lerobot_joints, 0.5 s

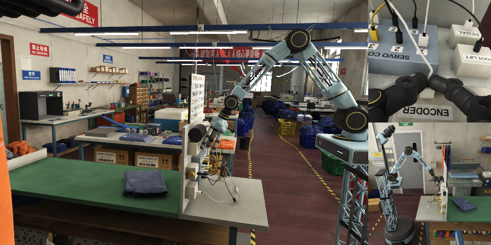R joints 9 33 3 109 -5 14 -87, 796 -82 343, 41 -4 -91, 10 99 0, 0, tips 0 -15 175, 30 97 175, 0 8 175, -30 94 176. Torso joints 711. Base. Camera 876 1412 702, 4 -99 -15, -100 -5 3
{"j1.pos": 9.0, "j2.pos": 32.8, "j3.pos": 3.1, "j4.pos": 108.8, "j5.pos": -4.5, "j6.pos": 14.0, "j7.pos": -86.9, "grip.pos": 0, "thumb_x.pos": 0.0, "thumb_y.pos": -14.8, "thumb_z.pos": 174.6, "index_x.pos": 30.3, "index_y.pos": 97.3, "index_z.pos": 175.3, "middle_x.pos": 0.0, "middle_y.pos": 8.1, "middle_z.pos": 174.6, "ring_x.pos": -30.3, "ring_y.pos": 94.2, "ring_z.pos": 176.3, "t1.pos": 711.1, "forward.pos": 0.0, "left.pos": 0.0, "turn_left.pos": 0.0}

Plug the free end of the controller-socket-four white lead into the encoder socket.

{"j1.pos": 9.0, "j2.pos": 33.6, "j3.pos": 3.3, "j4.pos": 107.3, "j5.pos": -4.6, "j6.pos": 14.0, "j7.pos": -87.0, "grip.pos": 0, "thumb_x.pos": 0.0, "thumb_y.pos": -4.3, "thumb_z.pos": 170.6, "index_x.pos": 30.3, "index_y.pos": 94.4, "index_z.pos": 176.2, "middle_x.pos": 0.0, "middle_y.pos": -2.7, "middle_z.pos": 170.1, "ring_x.pos": -30.3, "ring_y.pos": 94.6, "ring_z.pos": 176.1, "t1.pos": 711.1, "forward.pos": 0.1, "left.pos": 0.0, "turn_left.pos": 0.0}
